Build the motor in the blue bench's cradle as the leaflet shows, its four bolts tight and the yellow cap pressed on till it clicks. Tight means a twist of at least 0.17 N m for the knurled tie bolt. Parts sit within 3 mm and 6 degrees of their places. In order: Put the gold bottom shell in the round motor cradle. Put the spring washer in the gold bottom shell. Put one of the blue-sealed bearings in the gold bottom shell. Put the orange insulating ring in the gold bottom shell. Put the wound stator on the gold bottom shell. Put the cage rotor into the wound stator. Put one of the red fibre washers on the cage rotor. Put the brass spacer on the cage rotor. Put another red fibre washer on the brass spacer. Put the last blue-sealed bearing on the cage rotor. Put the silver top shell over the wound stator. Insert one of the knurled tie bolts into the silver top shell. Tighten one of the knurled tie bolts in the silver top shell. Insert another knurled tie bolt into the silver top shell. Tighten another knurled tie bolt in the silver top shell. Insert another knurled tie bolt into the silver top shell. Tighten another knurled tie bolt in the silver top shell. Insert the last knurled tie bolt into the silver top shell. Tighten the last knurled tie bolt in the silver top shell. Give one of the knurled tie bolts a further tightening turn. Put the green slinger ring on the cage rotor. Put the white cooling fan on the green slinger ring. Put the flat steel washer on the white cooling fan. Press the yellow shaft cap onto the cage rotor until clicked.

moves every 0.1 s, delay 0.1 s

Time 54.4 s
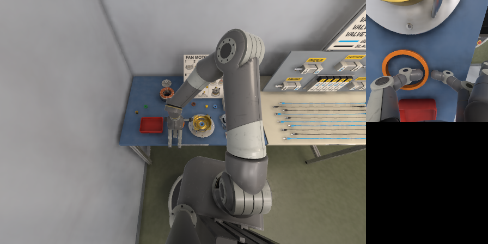C562 R490718352500600500495500400017t500478658i530625657m500519660r470624658e539564338

hold
Rm500501500
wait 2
Rt500505501m500496501
hold
Rm500495500
Rt500504500m500495500
Rt500503500m500495500
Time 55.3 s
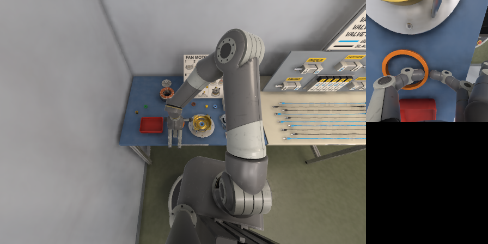C562 R490718352500600500495500400009t500483658i530625657m500515660r470624658e539564337

Rt500503500m500495500
Rt500499500m500499500
Rt500500499i500497502m500498498r500499501
Rt500501498i500493506m500496497r500495504
Ri500493506r500492507
Rt500503499i500492506r500492507
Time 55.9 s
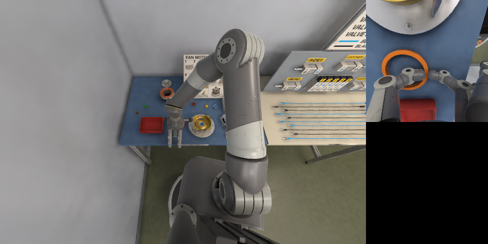C562 R490718352500600500495500400004t500484657i530623658m500512659r470624658e539564337

Ri500492506m500497499r500492506
Ri500492506
Ri500492505r500495503
Ri500492505m500496499r500495503
Ri500494504r500494504
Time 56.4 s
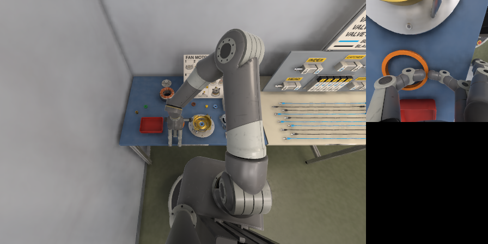C562 R490718352500600500495500400003t500485657i530610668m500511659r470612667e539564337

Ri500493504r500493505
R500494501
R500483502i500495503r500495503
R505470502i500495503m500496498r500498501
R515461499
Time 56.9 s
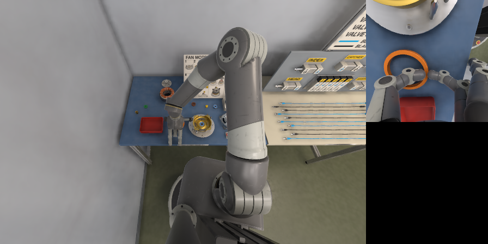C562 R490714352500600500495500400003t500485657i530604672m500511660r470606671e540561336

R527461497r500498501
R538468496500501500500
R545477496
R550485495500501500500
R551492495i500499500r500498501
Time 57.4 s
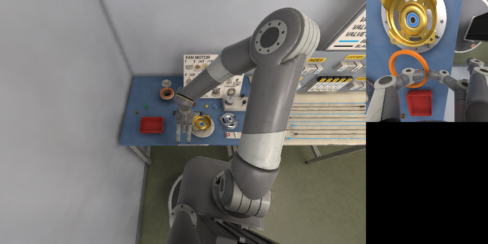C562 R506696350500600501494501400003t500485657i530601674m500511660r470604672e556546323

R549497495499501500500
R541500496
R530502497500501499500
R518503498500501499500r500498501
hold
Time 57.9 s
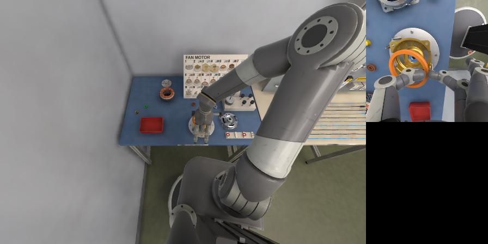C562 R528694348499600500493500400003t500485657i530600674m500511660r470603673e569541313

hold
hold
hold
hold
hold
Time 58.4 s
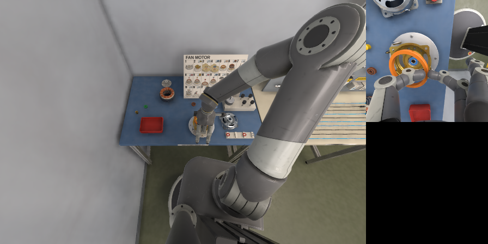C562 R531695348500600500492500400003t500485657i530600674m500511660r470601674e570542313

hold
R501510499
R502520498
R502522499
R501518499
R500513499
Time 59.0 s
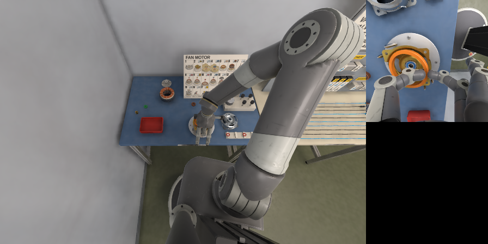C562 R532703347500600500492500400003t500485657i530600674m500511660r470601674e568545318

R500509500
R500508500
R500507500
R500504500
R500501500
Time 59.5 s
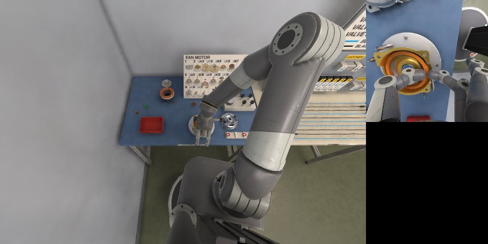C562 R532708347500600500492500400003t500485657i530600674m500511660r470601674e566549323

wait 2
Rt500501499m500498499
Rt500500501m500499500
Rt500498500m500502500
Rt500497500m500503500
Rt500496500m500505500
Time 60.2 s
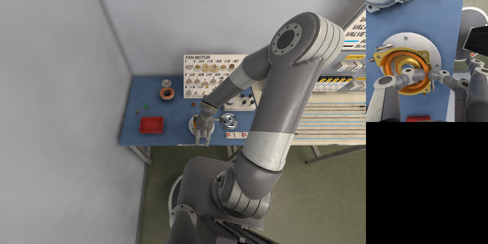C562 R532708347500600500492500400005t500484658i530600674m500512659r470601674e566549323

hold
Rt500499500
hold
R500497500m500502501
R500491500
R500484499i500510494r500510494
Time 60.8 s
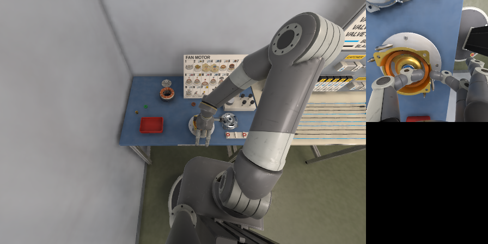C562 R532708347500600500492500400011t500481658i530600674m500516659r470601674e566549323

R500479499i500516490r500516490
R500479500t500499500i500519488r500516489
R500484501i500514490r500513490
R500491500i500509493r500509493
R500496500r500506495
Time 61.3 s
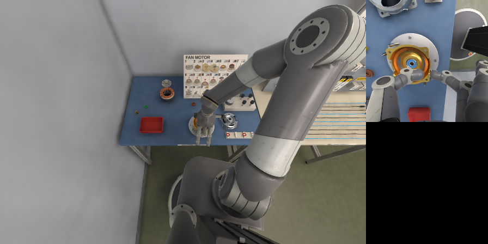C562 R532698347500600500492500400013t500481657i530618663m500517660r470616664e569543315

R500499500i500503497r500503497
Ri500501499
Ri500501499
Ri500503497r500501499
hold
hold
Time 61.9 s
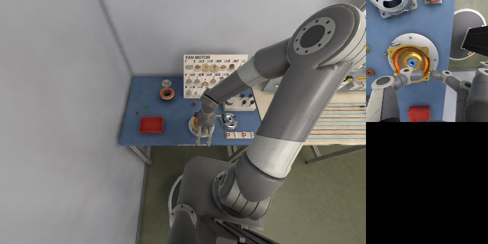C562 R532697347500600500492500400013t500480657i530623659m500517660r470624657e569542314

R496492504
R491486509
R484488516
R478493521
R480499520
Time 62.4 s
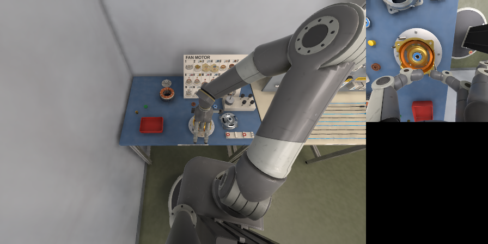C562 R528692351500600500492500400013t500480657i530622659m500517660r470624657e569541314

R487504514
R495504506
hold
R500499500
hold
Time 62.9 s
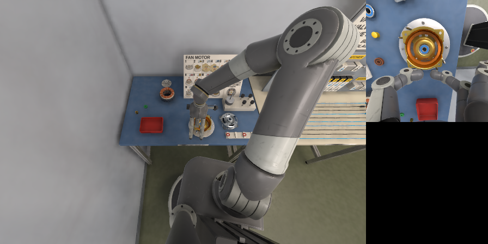C562 R522693357500600500492500400013t500480657i530622659m500517660r470624657e567545318

Rt500500501m500501501
Rt500492509i500499501m500508507r500496504
Rt500472519i500489508m500531518r500485511
Rt500445520i500477515m500550519r500475517
Rt500439511i500478514m500557511r500471517
Ri500479510m500539501
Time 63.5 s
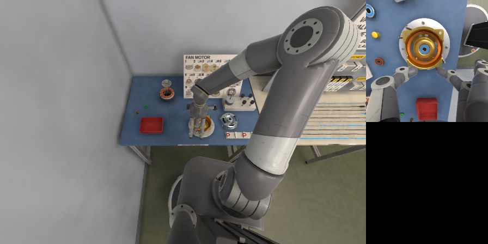C562 R522693357500600500492500400047t500465671i530615665m500536674r470615664e567545318

hold
Rt500489496m500512497
hold
R499500501500501500500t500500498i500495500m500497499r500495500
R493497509500503500500t500510499i500488500m500488500r500487500
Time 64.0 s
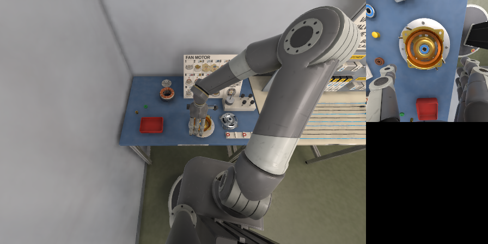C562 R522693357500600500492500400152t500411677i530590678m500588679r470591678e567545318

R485494519500506500500i500489500r500488500
R476494530500509500500t500504501i500498501m500500501r500499500
R470495538500511500500t500499500i500498500m500499500r500499500
R467496541500511500500t500501500r500498500
R467497542500511500500
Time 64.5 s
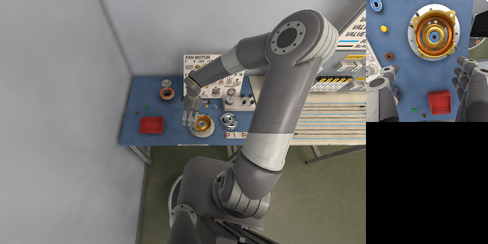C562 R512690370500600500479500402140t500417677i530580679m500581679r470581678e562549324

R467498542500510500500t500503500i500499500
R467499543501510500500t500512502i500494501m500495501r500494501
R466500543501510500500t500502500i500498500m500499500r500499500
R466500542501510500500t500507501i500496501m500496501r500496501
R467500542501510500500t500495498i500504499m500503499r500503499
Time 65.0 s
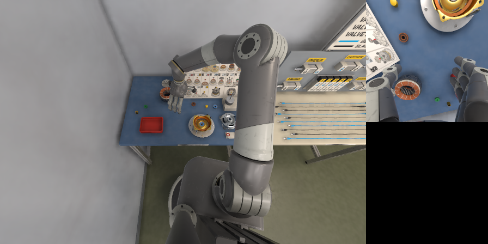C562 R496689391500600499461499408128t500424678i530575679m500575679r470575679e549562336

R467500542501510500500
R469501541502511500500m500503499
R470502538502511500500
R477503530501509500500
R485503520501506500500
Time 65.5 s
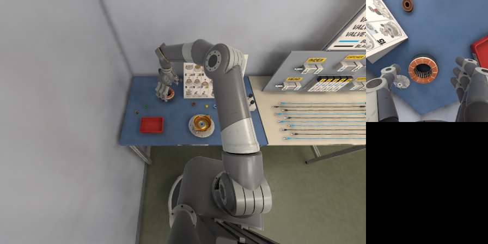C562 R478690413500600499443499418133t500421676i530577678m500577678r470577678e531580345

R494502510
R499500503
hold
hold
hold
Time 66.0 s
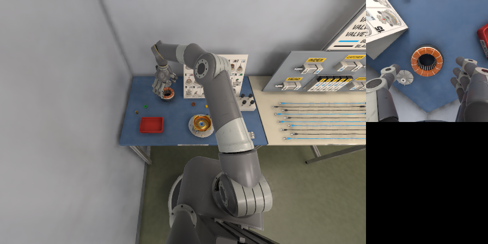C562 R472691421500600500437500422134t500420676i530578678m500577678r470577678e526587346

hold
hold
R499509501
R499518501
R498527500
R498529501
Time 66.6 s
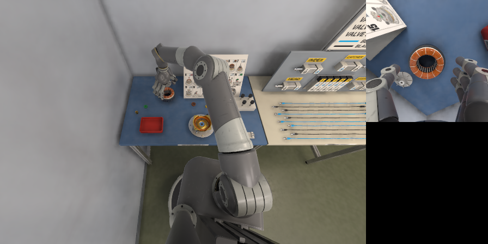C562 R471696421500600500437500422134t500420676i530578678m500577678r470577678e525589347

R499526500
R501520500e502514504
R501513500
R501509500
R500504501
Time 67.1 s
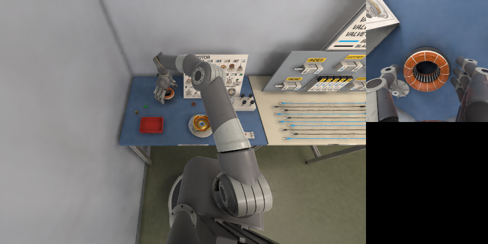C562 R471708421500600500437500422134t500420676i530578678m500577678r470577678e524598349

hold
R500500500
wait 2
Rt500508500i500494500m500495500r500495500
hold
Rt500506500i500494500m500495500r500495500
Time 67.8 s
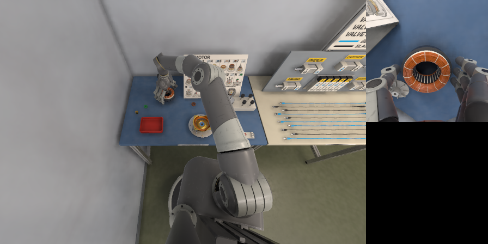C562 R471709421500600500437500422131t500422676i530576678m500576678r470576678e524599349

Rt500502500i500494500m500495500r500495500
Ri500494500m500495500r500495500
Rt500501500i500494500m500495500r500494500
Rt500503500i500494500m500495500r500494500
Rt500503500i500494500m500495500r500494500
Rt500504500i500494500m500499500r500494500
Rt500499500i500494500r500494500
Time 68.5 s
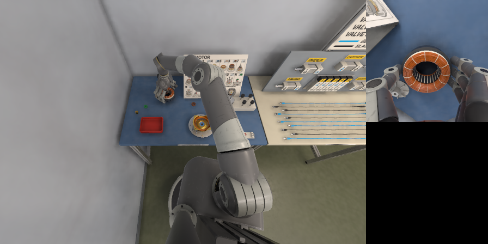C562 R471708421500600500437500422114t500429676i530563678m500567678r470564678e524599349

Rt500499500i500494500r500494500
Ri500499500r500494500
Rt500504500i500499500r500499500
Rt500513501i500495501m500495501r500496501
Rt500521501i500490501m500490501r500492501
R500499500500501500500t500526500i500486500m500487501r500487500
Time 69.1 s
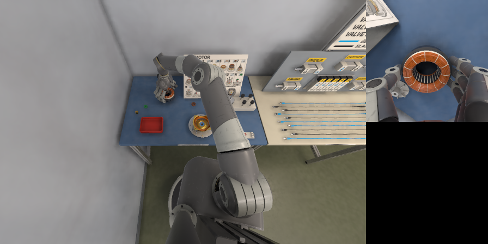C562 R471709421500600500437500422113t500430676i530559678m500567678r470559678e524599349

Ri500486500
R500500499t500525499i500485499m500486500r500486499
Rt500525500
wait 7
R500496500
R500493500
R501489499
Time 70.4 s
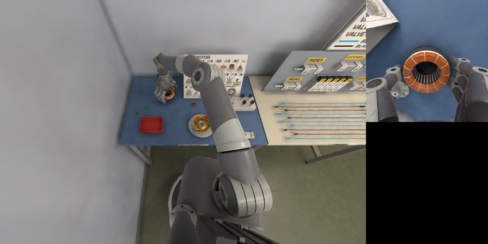C562 R471708421500600500437500422110t500431676i530558678m500565678r470558678e524598349

R503484498
R506476496501503501500
R510472491501507501500
R517466484500511500500
R524466478500514500500
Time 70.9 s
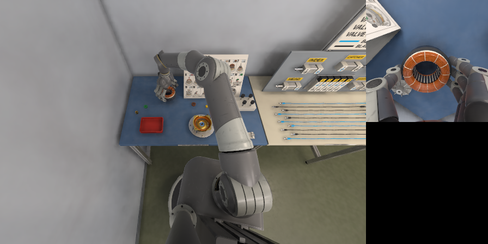C562 R473704419500600500434500425110t500431676i530558678m500565678r470558678e529590347

R530471473500515500500
R535477467499517500500
R538481465499517500500
R539483465499516500500
R539486464499516500500
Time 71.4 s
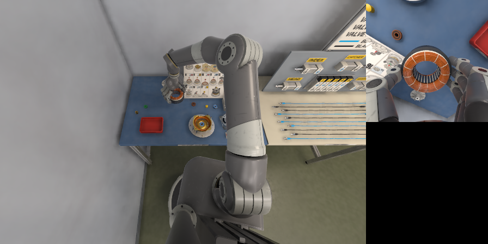C562 R488692405500600501416500446110t500431676i530558678m500565678r470558678e543567339

R538488464499516500500
R538490464499516499500
R539491464499516499500
R539492464499517500500
R539493465499517500500
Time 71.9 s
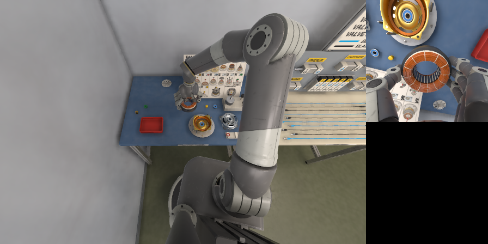C562 R511687384500600501402500478110t500431676i530558678m500565678r470558678e554550326

R535494468499516500500
R530496471499516500500e511486481
R524496477499514499500e508491486
R519497483499511499500e504493490
R512496489500507500500
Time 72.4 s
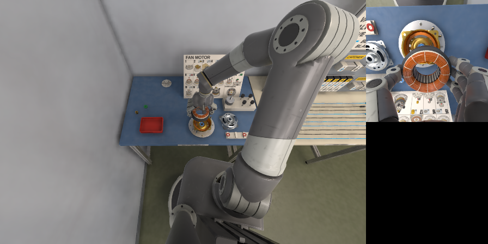C562 R529688368500600500400500509110t500431676i530558678m500565678r470558678e560541315

R508496492500504500500
R504496496
hold
hold
hold
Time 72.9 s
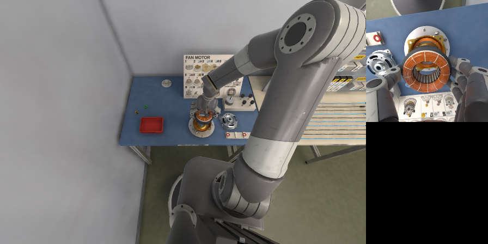C562 R533688365499600500401499516110t500431676i530558678m500565678r470558678e561539313

R500494499
R500494499500501500500
hold
R500495499
hold
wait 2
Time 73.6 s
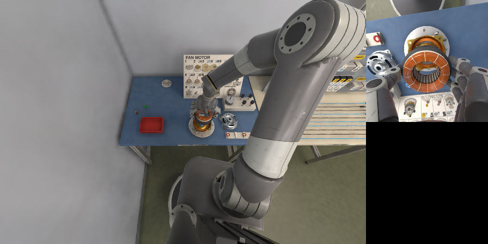C562 R533688365500600500401500517110t500431676i530558678m500565678r470558678e561539313

hold
R500494499
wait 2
R500495499
hold
R500496498
R499500491
R498506485
R497510486
R498511491499500499500
